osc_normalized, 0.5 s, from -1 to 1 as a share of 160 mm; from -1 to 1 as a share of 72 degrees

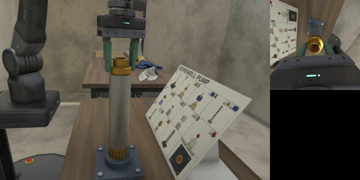R 451 -393 1034, -1 0 -100, -95 -32 0, 58. Base. Camera 406 -839 1129, 18 92 -33, 98 -17 6

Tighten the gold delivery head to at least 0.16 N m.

[0.001, -0.002, 0.001, -0.002, -0.002, -0.383, 0.13, 0.000, 0.000, 0.000]
